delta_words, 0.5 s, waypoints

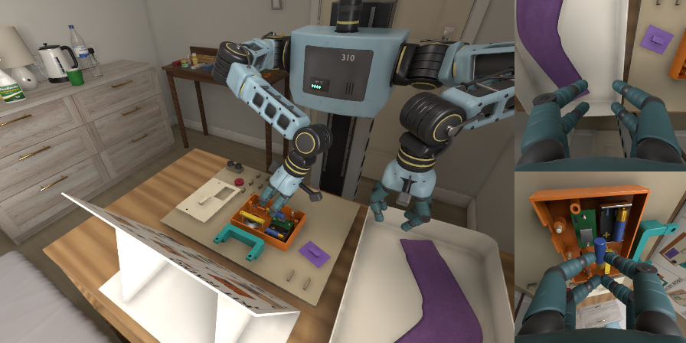R 13 484 504, -43 90 4, -52 -21 -82, 8, tips 19 -12 130, 19 12 130, -19 6 128, -19 -5 128. L 270 409 388, 2 100 3, -85 0 53, 32, tips 19 24 131, 19 -24 131, -19 -24 131, -19 24 131. Base. Camera 563, -3 59 81, 100 4 0

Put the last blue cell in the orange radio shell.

R right 10 down 9 near 28 tipnear 2 tipleft 1 close 8t500512495i500484493m500490495r500511494 L right 0 tipaway 0 open 1t500500500i500499500m500500500r500500500 B500500500
